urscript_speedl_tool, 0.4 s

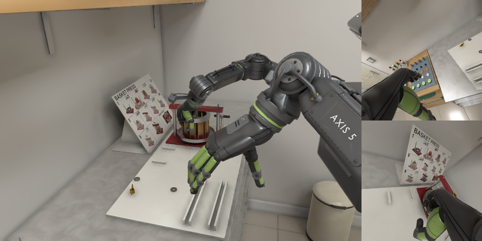R 2 466 1021, 1 100 0, -44 0 90, 20, tips 16 22 106, 17 70 107, 6 44 74, -10 40 65, -21 39 59. L 75 309 441, 1 100 1, 100 0 -9, 96, tips 15 12 123, 21 -106 124, 4 -106 125, -13 -107 122, -28 -104 102. Base. Camera 626, -1 39 92, 100 4 0

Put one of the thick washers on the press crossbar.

speedl(in_tool([0.121, -0.134, 0.090, -0.01, 0.00, -0.68]), a=5) # right
rq_move(202) # right
set_thumb([0.002, 0.000, 0.000]) # right
set_index([0.000, 0.004, 0.001]) # right
set_middle([0.000, 0.000, 0.000]) # right
set_ring([0.000, 0.000, 0.000]) # right
set_little([0.001, -0.001, 0.003]) # right
speedl(in_tool([-0.001, 0.000, 0.000, 0.00, 0.00, 0.00]), a=5) # left
rq_move(0) # left
set_thumb([0.000, 0.000, 0.000]) # left
set_index([0.000, 0.000, 0.000]) # left
set_middle([0.000, 0.000, 0.000]) # left
set_ring([0.000, 0.000, 0.000]) # left
set_little([0.000, 0.000, 0.000]) # left
set_base([0.000, 0.000, 0.000])
